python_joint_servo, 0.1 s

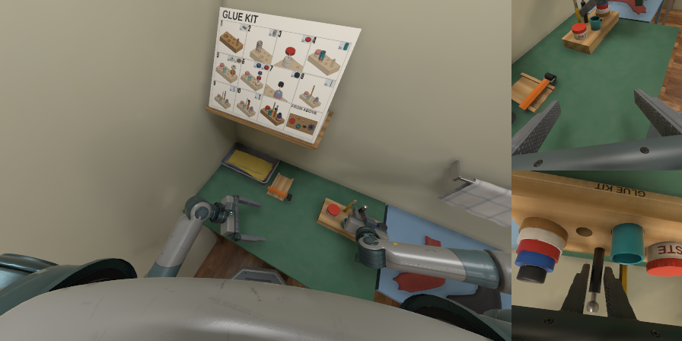R joints 35 63 -99 125 -23 -84 -61, 458 -409 84, 75 -31 -58, 39 92 0, 25. L joints -10 14 -17 128 50 -82 -49, 364 14 119, 15 -75 -65, -98 -19 0, 127. Torso joints 854. Base. Head 6 54. Camera 125 5 799, 58 6 -81, 10 -100 0
right.servo_j([0.612, 1.097, -1.728, 2.174, -0.398, -1.463, -1.063])
right.gripper.move(0.025)
left.servo_j([-0.175, 0.240, -0.298, 2.230, 0.872, -1.426, -0.861])
left.gripper.move(0.127)
torso.move(0.854)
base.move(0.000, 0.000, 0.000)
head.move(0.099, 0.947)

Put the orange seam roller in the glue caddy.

right.gripper.move(0.032)
